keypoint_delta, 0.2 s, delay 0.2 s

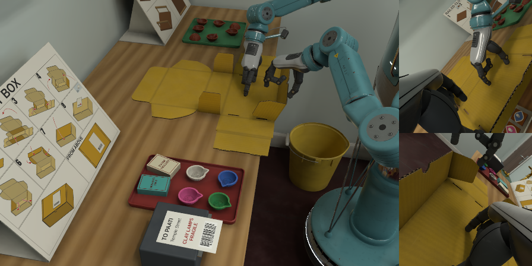R 166 683 1075, 0 100 1, -38 0 -93, 49, tips 15 4 125, 15 92 126, 6 44 73. L 225 598 923, -13 99 8, 83 15 -54, 37, tips 16 -12 124, 15 -85 125, 6 -44 74. Base. Camera 700, 0 64 77, 100 0 0

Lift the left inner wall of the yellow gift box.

R501515501506498509503502501t500496500i500501500m500500500 L505527396468501525472478536t500503500i500500501m500500500 B500500500
